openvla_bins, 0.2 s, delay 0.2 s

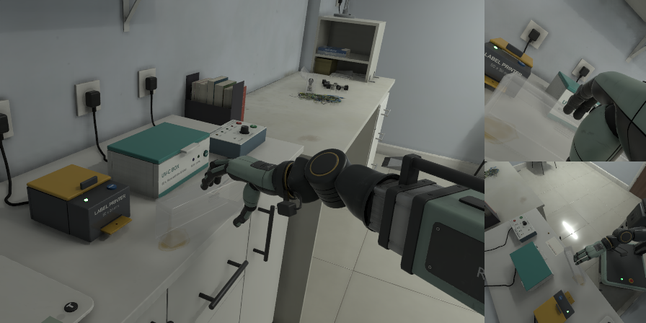R -36 77 774, -48 63 61, -64 -73 25, 78, tips 15 2 124, 21 94 125, 4 96 124, -13 92 122. Camera 449, 9 -91 -39

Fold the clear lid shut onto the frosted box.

128 127 127 128 128 128 169 128 127 128 128 128 128 128 126 128 128 129 128
